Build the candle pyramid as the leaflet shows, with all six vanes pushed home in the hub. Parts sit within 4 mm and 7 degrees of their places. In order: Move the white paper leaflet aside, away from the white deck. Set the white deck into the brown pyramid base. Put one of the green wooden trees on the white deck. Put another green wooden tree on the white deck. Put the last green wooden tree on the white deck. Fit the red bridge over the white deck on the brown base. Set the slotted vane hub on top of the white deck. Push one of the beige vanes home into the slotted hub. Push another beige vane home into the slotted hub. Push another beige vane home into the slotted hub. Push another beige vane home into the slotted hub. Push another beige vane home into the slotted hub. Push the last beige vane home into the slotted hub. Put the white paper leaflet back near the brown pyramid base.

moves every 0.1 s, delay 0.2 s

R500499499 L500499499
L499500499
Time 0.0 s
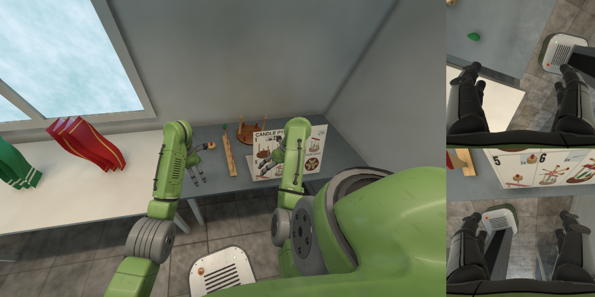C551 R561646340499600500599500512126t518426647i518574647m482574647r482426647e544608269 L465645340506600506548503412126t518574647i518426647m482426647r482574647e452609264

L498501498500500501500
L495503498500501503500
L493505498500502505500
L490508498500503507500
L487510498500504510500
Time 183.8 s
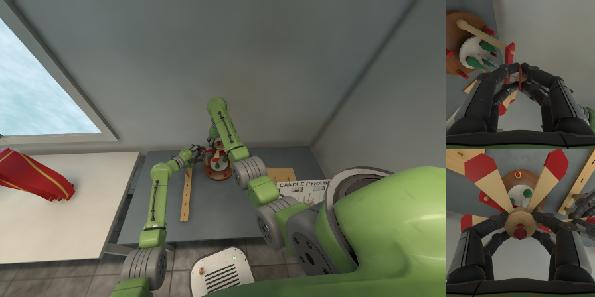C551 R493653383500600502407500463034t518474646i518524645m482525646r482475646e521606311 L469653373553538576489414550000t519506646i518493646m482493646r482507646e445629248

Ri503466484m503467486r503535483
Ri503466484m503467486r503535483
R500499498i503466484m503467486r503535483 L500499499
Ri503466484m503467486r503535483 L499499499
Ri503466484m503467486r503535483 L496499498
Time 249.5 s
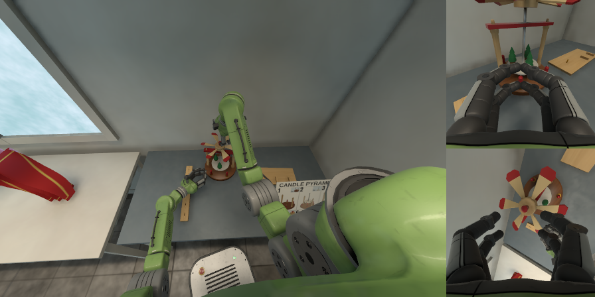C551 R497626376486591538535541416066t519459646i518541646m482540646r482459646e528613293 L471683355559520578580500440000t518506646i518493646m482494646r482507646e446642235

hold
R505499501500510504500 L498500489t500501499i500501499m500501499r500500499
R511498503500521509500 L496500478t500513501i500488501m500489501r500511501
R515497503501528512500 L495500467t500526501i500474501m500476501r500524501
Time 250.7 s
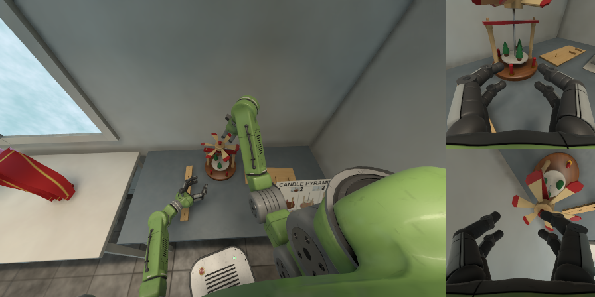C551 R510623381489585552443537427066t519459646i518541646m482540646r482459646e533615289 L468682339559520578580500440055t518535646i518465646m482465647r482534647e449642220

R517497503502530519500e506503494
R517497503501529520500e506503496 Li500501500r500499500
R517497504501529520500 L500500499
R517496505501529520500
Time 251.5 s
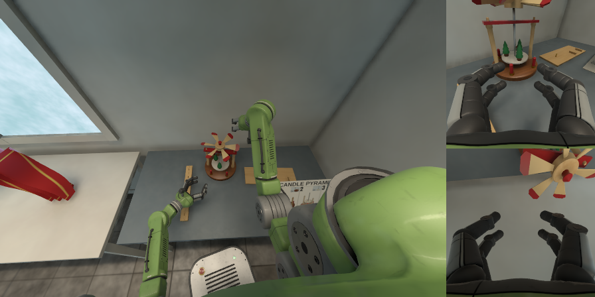C551 R524621385491578562401489500066t519459646i518541646m482540646r482459646e538617284 L468683339559520578580500440053t518535646i518466647m482466647r482534647e449642220

R517497504500527522500
R516497504500527523500
R517497504500527523500
R517497504500526523500
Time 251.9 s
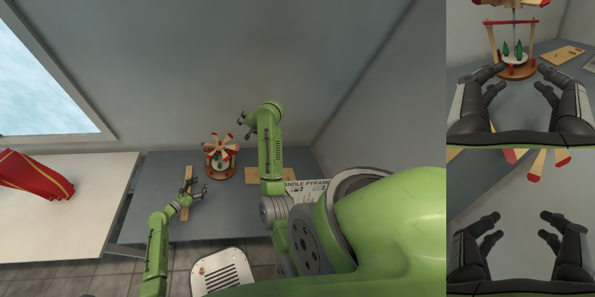C551 R531620388492575566417459537066t519459646i518541646m482540646r482459646e540616283 L468682339559520578580500440053t518535646i518466647m482466647r482534647e449642220

R517496504500526524500
R517497504500526524500
R517496504499525524500
R517496504499525524500
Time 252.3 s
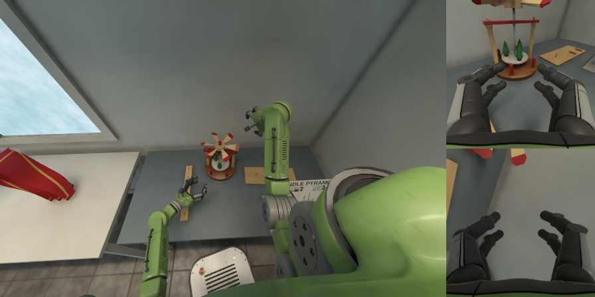C551 R538618390492573568455436563066t519459646i518541646m482540646r482459646e542615283 L468682339559520578580500440053t518535646i518466647m482466647r482534647e449642220

R517496504499525524500
R516497504498525524500
R516496504498525525500
R516496504498525525500
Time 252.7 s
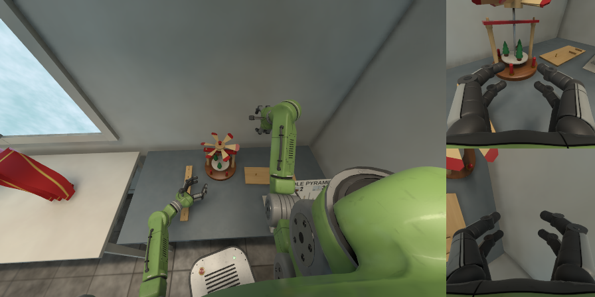C551 R546617392492572569504431572066t519459646i518541646m482540646r482459646e544613283 L468682339559520578580500440053t518535646i518466647m482466647r482534647e449642220

R517496504498525525500
R517497504498525525500
R517497504498524524500
R517496504497524524500
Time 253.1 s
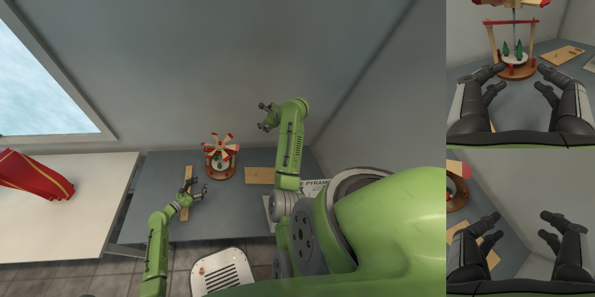C551 R553616395491571570558447561066t519459646i518541646m482540646r482459646e547610285 L468682339559520578580500440053t518535646i518466647m482466647r482534647e449642220

R516496504497524525500
R516496504497525525500
R516497504497524524500
R514496503498520520500
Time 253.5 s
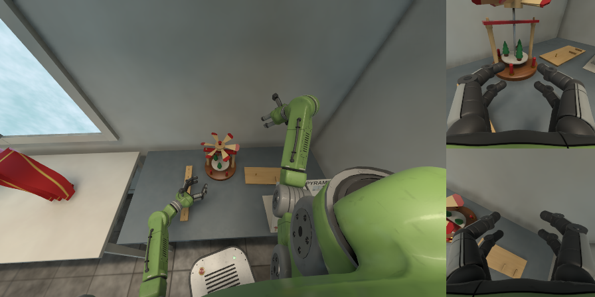C551 R560615397490571570590477536066t519459646i518541646m482540646r482459646e549606287 L467682339559520578580500440053t518535646i518466647m482466647r482534647e449642220

R510498501498516516500e505498503
R505498500499509509500e503500502
Re501500501
hold
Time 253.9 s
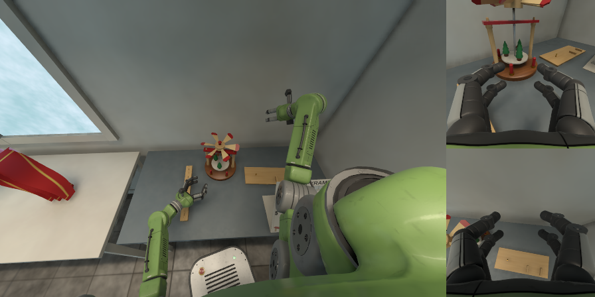C551 R565614398490571570599500514066t519459646i518541646m482540646r482459646e551604289 L467682339559520578580500440053t518535646i518466647m482466647r482534647e449642220

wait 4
R499499499
hold
hold
hold
B500500497
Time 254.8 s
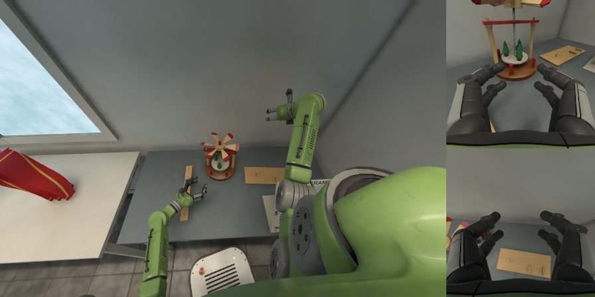C551 R565614399490571570599500514066t519459646i518541646m482540646r482459646e551604289 L467682339559520578580500440053t518535646i518466647m482466647r482534647e449642220

B500500487
B500500472
B500500457
B500500444
B500501435
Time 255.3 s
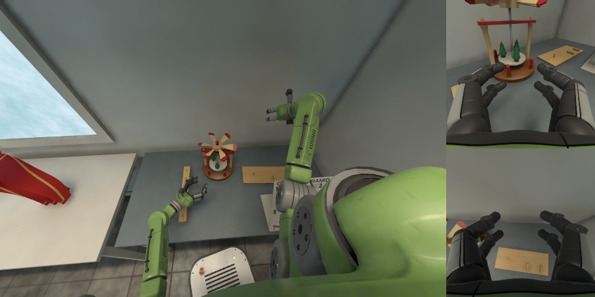C551 R565614399490571570599499514066t519459646i518541646m482540646r482459646e553604288 L468682339559520578580500440053t518535646i518466647m482466647r482534647e450642221

B499501428
B499501425
B500500424
B500500428
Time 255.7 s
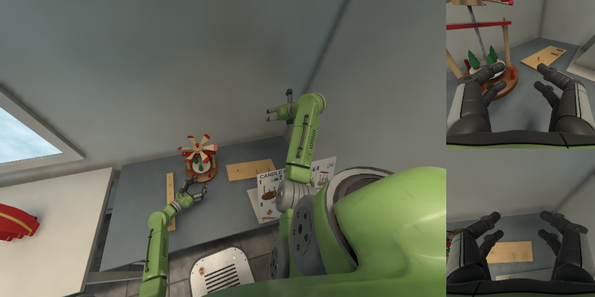C551 R565614398490571570599500515066t519459646i518541646m482540646r482459646e553604287 L468682338559520578580500440053t518535646i518466647m482466647r482534647e449642221

B500500434
B500501444
B500501455
B500500469
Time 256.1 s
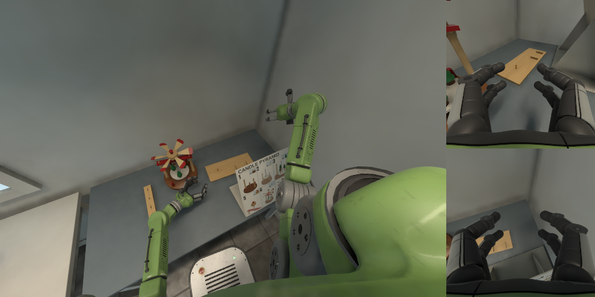C551 R565614399490571570599500515066t519459646i518541646m482540646r482459646e551604289 L467682339559520578580500440053t518535646i518466647m482466647r482534647e449642220

B500500485
hold
hold
hold
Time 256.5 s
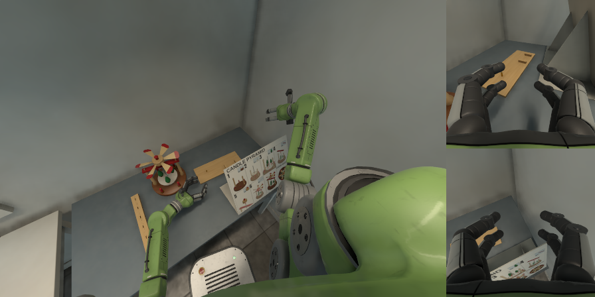C551 R565614399490571570599500515066t519459646i518541646m482540646r482459646e551604289 L467682339559520578580500440053t518535646i518466647m482466647r482534647e449642220

hold
hold
L506490506498501501500
L513479514495503501500
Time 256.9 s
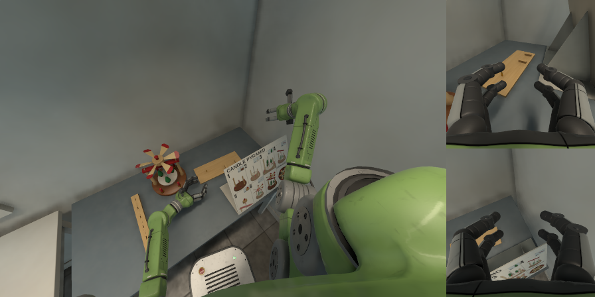C551 R565614399490571570599500515066t519459646i518541646m482540646r482459646e551604289 L468682339559520578580500440053t518535646i518466647m482466647r482534647e449642220

L520467523492505501500
L525459528489506502500
L529455531488507502500
L532455531487507502500
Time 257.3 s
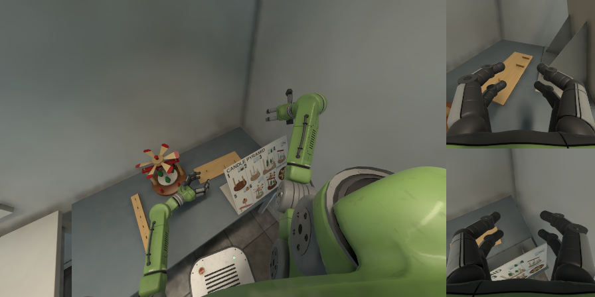C551 R565614399490571570599500514066t519459646i518541646m482540646r482459646e551604289 L472675344562526574577497437053t518535646i518466647m482466647r482534647e448641224

L535456531487507502500
L537457529486508502500
L540459527485509501500
L542461525485509501500
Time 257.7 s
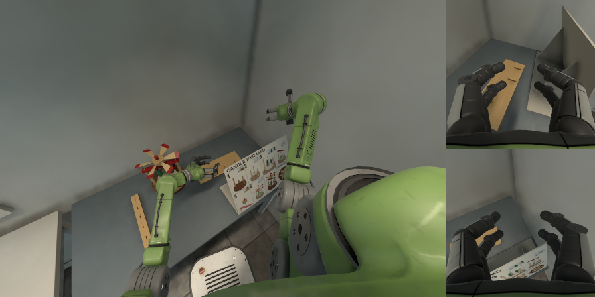C551 R565614398490571570599500514066t519459646i518541646m482540646r482459646e551604289 L486657357567540562571488431053t518535646i518466647m482466647r482534647e447636241

L547465521485509501500
L551469517484510501500
L555477510484510501500
L557484505485510500500
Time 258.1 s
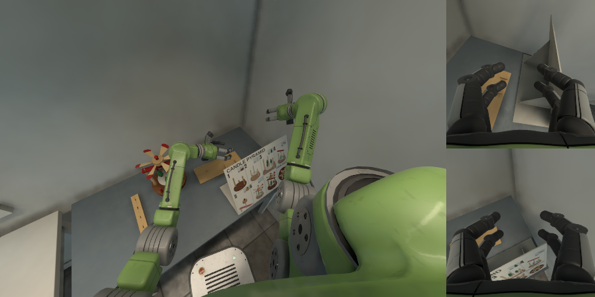C551 R565614398490571570599499514066t519459646i518541646m482540646r482459646e551604288 L504642368573553543562473426053t518535646i518466647m482466647r482534647e451625265

L554494499486509500500
L548499496488508499500
L535505494492506499500
L520508494496503499500
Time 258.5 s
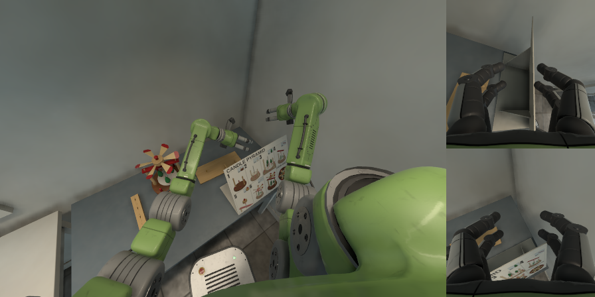C551 R565614398490571570599500514066t519459646i518541646m482540646r482459646e551604288 L528636370577560519552457426053t518535646i518466647m482466647r482534647e461609283

L509508494498501500500
L502505495
hold
hold
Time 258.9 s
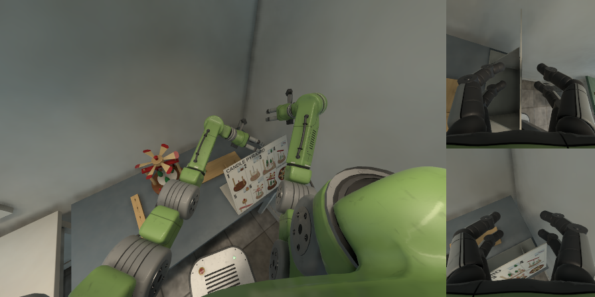C551 R564614398490571570599500514066t519459646i518541646m482540646r482459646e551604288 L539639368579561509547450427053t518535646i518466647m482466647r482534647e467604288

hold
hold
hold
hold
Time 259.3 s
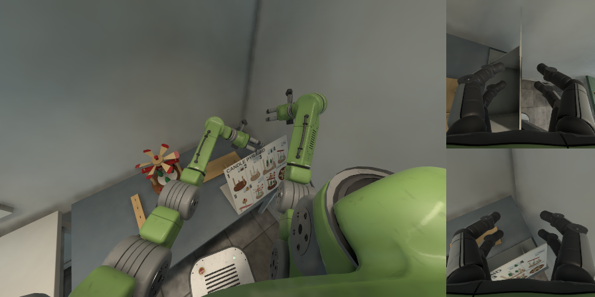C551 R565614398490571570599500515066t519459646i518541646m482540646r482459646e551604288 L539639368579561509547450427053t518535646i518466647m482466647r482534647e467604288

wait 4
L499499498
hold
hold
L502507494t500495500i500506500m500506500r500494499
L505516490500499499500t500489500i500511500m500511500r500488499
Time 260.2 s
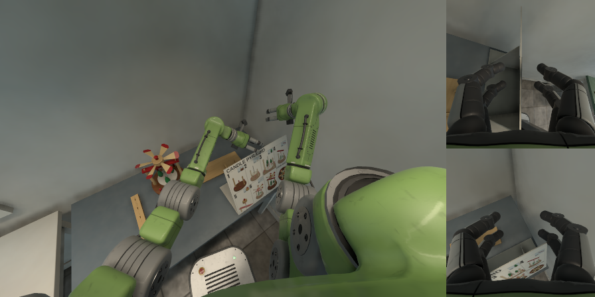C551 R565614398490571570599500515066t519459646i518541646m482540646r482459646e551604288 L539639368579561509547450427053t518535646i518466647m482466647r482534647e467604288

L506520488t500488500i500512500m500512500r500488500
L505518489t500495500i500504500m500504500r500497500
L504515491500499500500t500496499i500507498m500508498r500493498
L503512493t500499500i500502500m500502500r500498500
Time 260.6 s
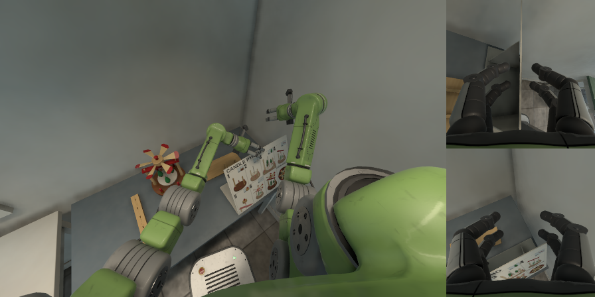C551 R565614398490571570599500515066t519459646i518541646m482540646r482459646e551604288 L541645365579561510547450428033t518524646i518476647m482476647r482524647e467608285

L502506495t500498500i500504499m500504499r500496499
L501504496t500493498i500510497m500510497r500490497
Lt500499501i500501501m500501501r500499501
Lt500498500i500502500m500503500r500498500
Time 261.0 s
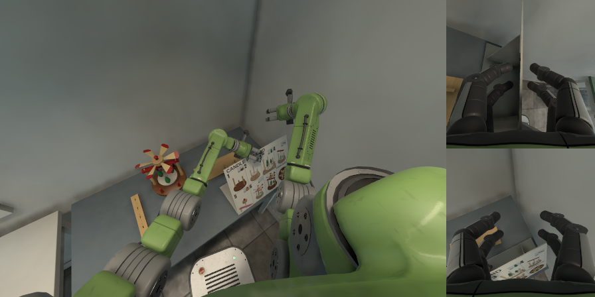C551 R565614398490571570599500515066t519459646i518541646m482540646r482459646e551604288 L542650363579561510548450428027t518522646i518479646m482479646r482520646e467611283

Lt500494499i500508498m500508498r500492498
Lt500500501i500498501m500497501r500503501
Lm500496501
Lt500504501
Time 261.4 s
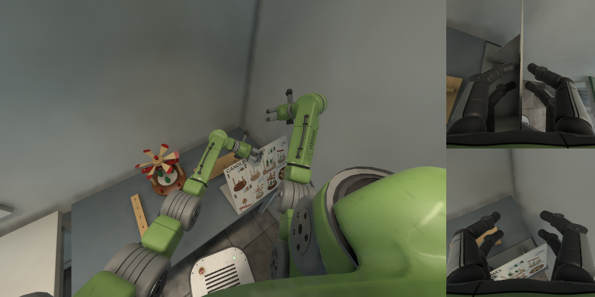C551 R565614398490571570599500515066t519459646i518541646m482540646r482459646e551604288 L542651362579561510548450428015t518517645i518486644m482486645r482514644e467611283

Lr500503501
hold
Lt500498500i500501500m500501500r500498500
Lt500495499i500508498m500507498r500492498
Lt500499500i500502500m500502500r500498500
Lt500496500i500504500m500504500r500496500
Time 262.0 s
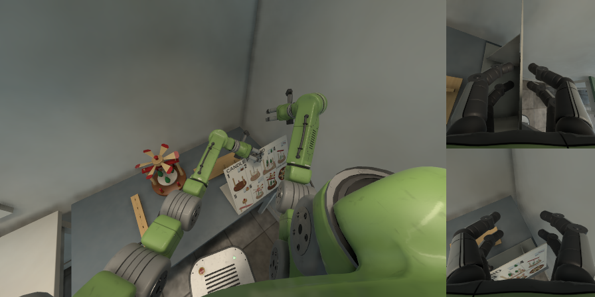C551 R565614398490571570599500515066t519459646i518541646m482540646r482459646e551604288 L542650362579561510548450428023t518520646i518481647m482481646r482520647e467611283

Lt500497501i500503501m500502501r500497501
Lm500503501
Lt500496500i500505500m500504500r500495500
Lt500495500i500505500m500505500r500495500
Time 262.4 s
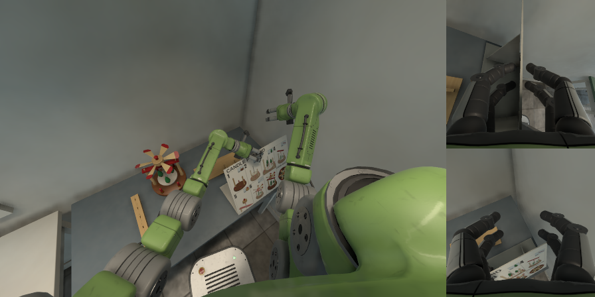C551 R565614398490571570599500515066t519459646i518541646m482540646r482459646e551604288 L542650362579561510548450428013t518515647i518486647m482485646r482514647e467611283

Lt500495500i500505500m500505500r500495500
Lt500495500i500505500m500505500r500495500
Lt500495500i500505500m500505500r500495500
Lt500499500i500501500m500505500r500499500
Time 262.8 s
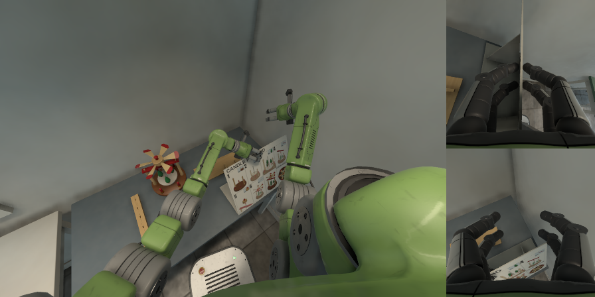C551 R565614398490571570599500515066t519459646i518541646m482540646r482459646e551604288 L542650362579561510548450428003t518509647i518491647m482490647r482509647e467611283

Lt500488494i500517491m500516492r500483491
Lt500477486i500533478m500532479r500467478
Lt500468478i500543465m500541466r500457465
Lt500470479i500541467m500540468r500458467
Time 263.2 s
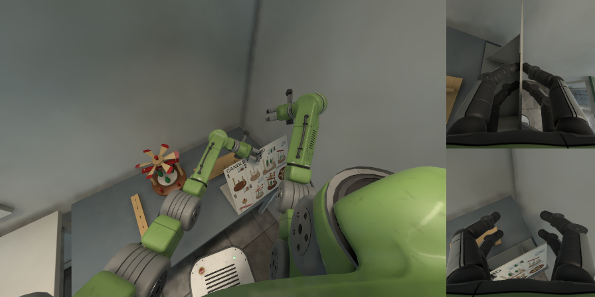C551 R565614398490571570599500515066t519459646i518541646m482540646r482459646e551604288 L542650362579561510548450428000t518507647i518493646m482493647r482507647e467611283

hold
Li500541468r500459468
Lt500471480
L499497498
L499490498
L497484497
L489483493
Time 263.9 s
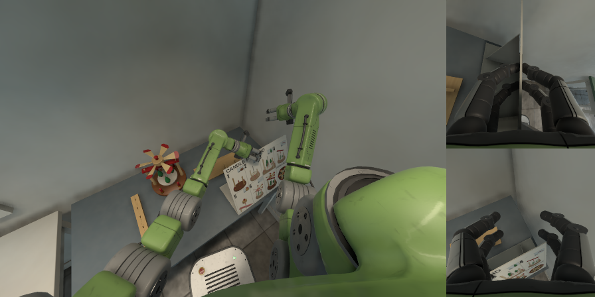C551 R565614398490571570599500515066t519459646i518541646m482540646r482459646e551604288 L542650362579561510548450428000t518506646i518494646m482494646r482506646e467611282

L479486488
L466491481500501500500
L457493476e479518478
L452496473e477519476
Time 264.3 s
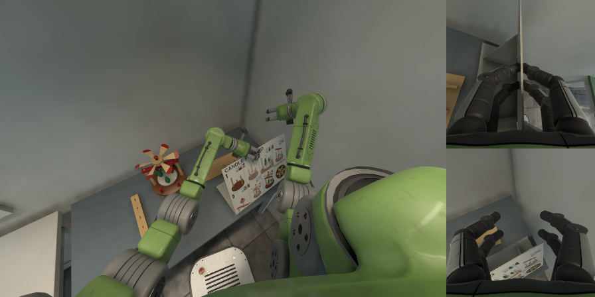C551 R564614398490571570599500515066t519459646i518541646m482540646r482459646e551604288 L538645360578561511548450428000t518506646i518494646m482494646r482506646e465612279

L450497472
L449498472
L449499472
L449499472
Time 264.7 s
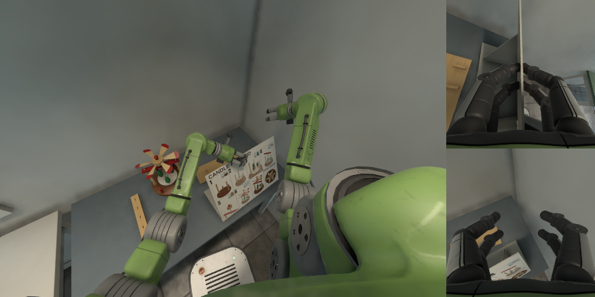C551 R565614398490571570599500515066t519459646i518541646m482540646r482459646e551604288 L517643349578561511548451427000t518506646i518494646m482494646r482506646e454621265

L449500472
L449500472
L449501472
L449502472499502500500
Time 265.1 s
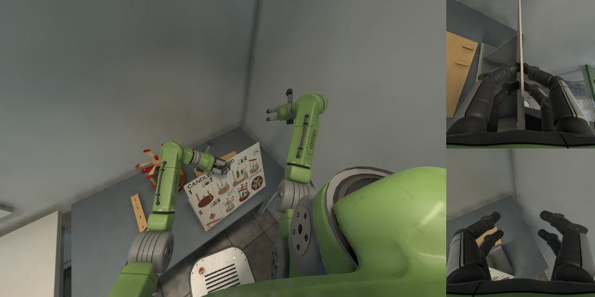C551 R565614398490571570599500515066t519459646i518541646m482540646r482459646e551604288 L499643339578561511548451427000t518506646i518494646m482494646r482506646e448623257

L451503473e489500484
L457505477e491502488
L467508482
L479511488
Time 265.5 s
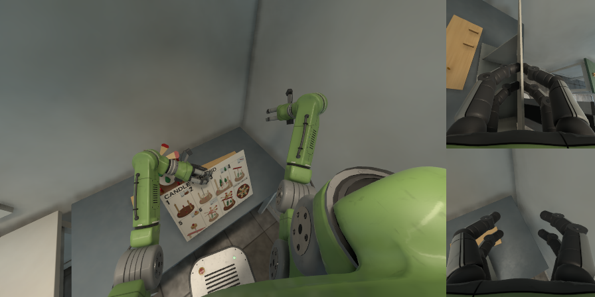C551 R565614398490571570599500515066t519459646i518541646m482540646r482459646e551604288 L476644327578561510548451427000t518506646i518494646m482494646r482506646e443624246

L490512494
L497510497
L499506498
L500503498499500500500
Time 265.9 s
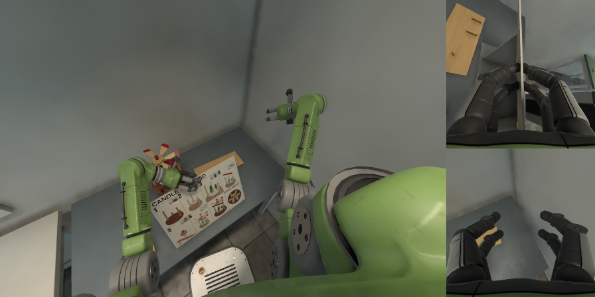C551 R565614398490571570599500515066t519459646i518541646m482540646r482459646e551604289 L469649323579561509547451427000t518506646i518494646m482494646r482506646e442625245

L500502498
hold
hold
hold
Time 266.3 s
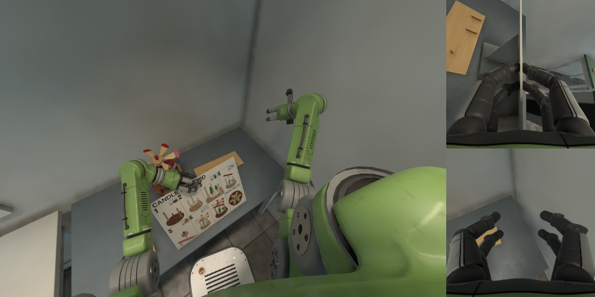C551 R565614398490571570599500515066t519459646i518541646m482540646r482459646e551604288 L468650323579561509547450427000t518506646i518494646m482494646r482506646e442625244

L500500499t500484492i500523487m500523487r500477487
Lt500499500i500501500m500501500r500499500
Lt500501500i500499500m500499500r500501500
Lt500502500i500499500m500499500r500501500
Lt500502499i500499499m500499499r500501499
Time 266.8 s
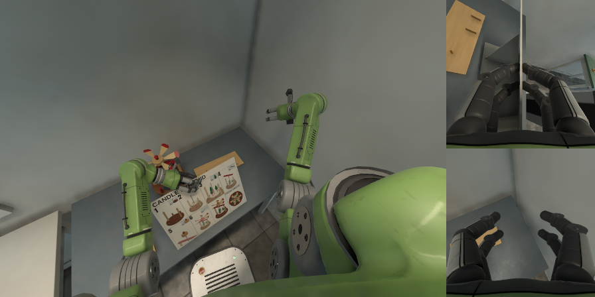C551 R565614398490571570599500515066t519459646i518541646m482540646r482459646e551604288 L468650323579561509547450427000t518506646i518493646m482493646r482507646e442625245

Lt500502499i500498499m500498499r500502499
Lt500509500i500491500m500491500r500509500
Lt500512500i500486500m500486500r500514500
Lt500510501i500489501m500489501r500511501
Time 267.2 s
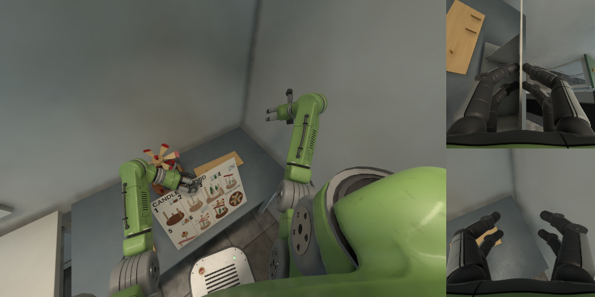C551 R565614398490571570599500515066t519459646i518541646m482540646r482459646e551604288 L469650323579561509547450427004t518510646i518490646m482490646r482510646e442625245

hold
Lt500502500
Lt500501500m500499500
hold
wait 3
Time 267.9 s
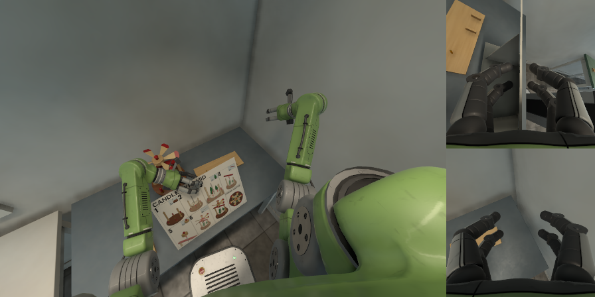C551 R565614398490571570599500515066t519459646i518541646m482540646r482459646e551604289 L469650323579561509547450427027t518522646i518479647m482478647r482521647e442625245

L500500499
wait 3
L498491503
L495483507
L493479509
L493478509
